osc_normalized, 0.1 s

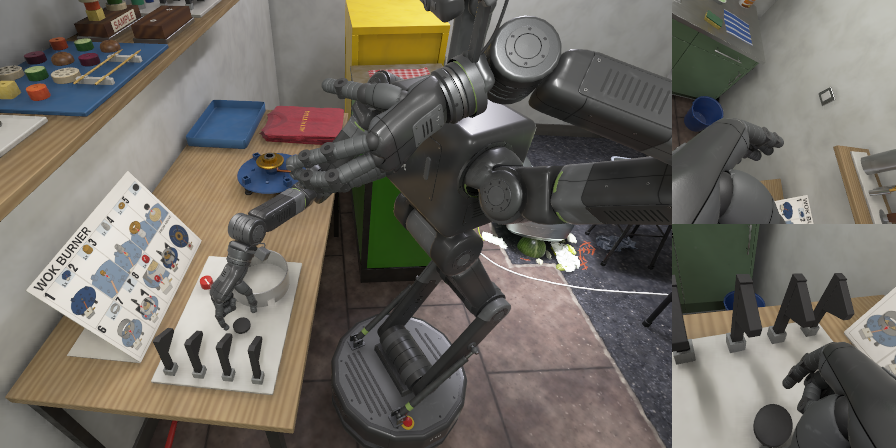R 511 -34 60, -9 34 -94, 97 26 0, 41, tips 15 8 124, 15 85 125, 6 44 74, -10 40 66, -21 39 60. L 380 218 684, 68 -72 -16, -63 -68 37, 96, tips 15 12 123, 21 -106 124, 4 -106 125, -13 -107 122, -28 -104 102. Base. Camera 527 593 901, -30 -67 -68, -91 42 -1

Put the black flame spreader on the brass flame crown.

[0.000, 0.000, -0.031, 0.000, 0.000, 0.000, 0.23, -0.002, 0.032, 0.000, 0.000, -0.024, 0.000, 0.000, 0.000, 0.000, 0.000, 0.000, 0.000, 0.000, 0.000, 0.000, 0.000, 0.000, 0.000, 0.000, 0.000, 0.000, -1.00, 0.000, 0.000, 0.000, 0.000, 0.000, 0.000, 0.000, 0.000, 0.000, 0.000, 0.000, 0.000, 0.000, 0.000, 0.000, 0.000, 0.000, 0.000]
